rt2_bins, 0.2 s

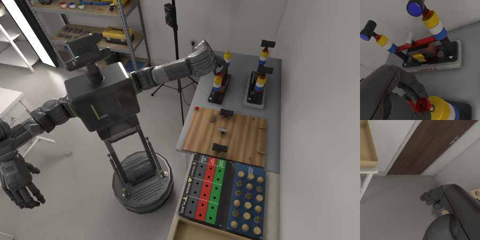R 380 -306 450, 0 0 -100, 100 0 0, 96, tips 15 -12 123, 21 106 124, 4 106 125, -13 107 122, -28 104 102. L 24 674 249, -1 1 -100, -18 -98 0, 16, tips 15 -30 124, 23 -61 125, 5 -61 125, -10 -43 55, -22 -42 51. Base. Camera 848 20 1126, -56 25 -79, 46 89 -5

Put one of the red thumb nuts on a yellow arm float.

0 128 128 128 128 128 128 0 128 128 128 128 128 128 128 128 128 128 128 128 128 128 128 128 128 124 128 128 128 252 128 128 128 128 128 128 128 128 128 128 128 128 128 128 128 128 128 128
